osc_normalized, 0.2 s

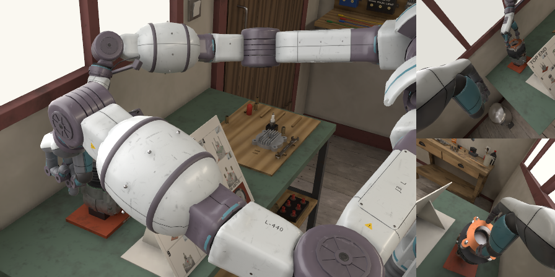R 841 73 261, -12 2 -99, 20 98 -1, 49, tips 21 10 153, 22 103 155, 8 56 79. L 678 473 406, 0 0 -100, -87 50 0, 0, tips 30 -55 100, 26 -60 154, 8 -55 93. Base. Camera 178 1207 1038, 25 -82 -51, -95 -31 3

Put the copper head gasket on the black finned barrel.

[-0.001, 0.002, -0.037, 0.000, 0.000, 0.000, 0.43, 0.000, 0.000, 0.000, 0.000, 0.000, 0.000, 0.000, 0.000, 0.000, 0.000, 0.000, 0.000, 0.000, 0.000, 0.000, 1.00, 0.000, 0.000, 0.000, 0.000, 0.000, 0.000, 0.000, 0.000, 0.000, 0.000, 0.000, 0.000]
